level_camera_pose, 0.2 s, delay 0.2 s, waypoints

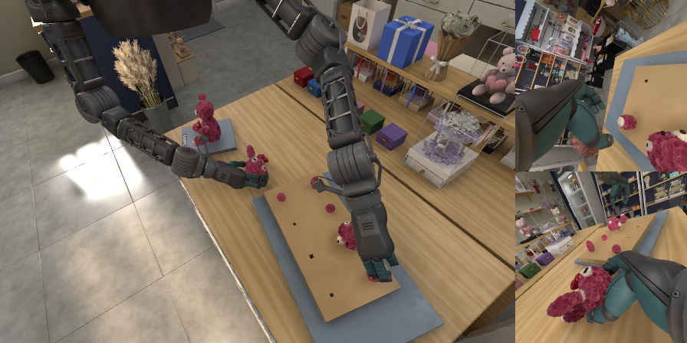R -73 691 561, 62 58 53, 65 0 -76, 75, tips 14 5 124, 26 94 125, 7 97 125, -10 43 55. L 207 589 222, 47 88 -8, 13 2 99, 51, tips 15 -14 124, 23 -80 125, 6 -79 125, -10 -40 66. Base. Camera 729, -7 78 63, 100 9 0
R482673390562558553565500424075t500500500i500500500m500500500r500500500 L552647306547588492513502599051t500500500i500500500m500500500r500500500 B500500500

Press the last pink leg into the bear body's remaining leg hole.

R481674390562558553566499424061t498554485i496468498m499470496r500499501 L553653304551586492516500599051m501500500 B499500500
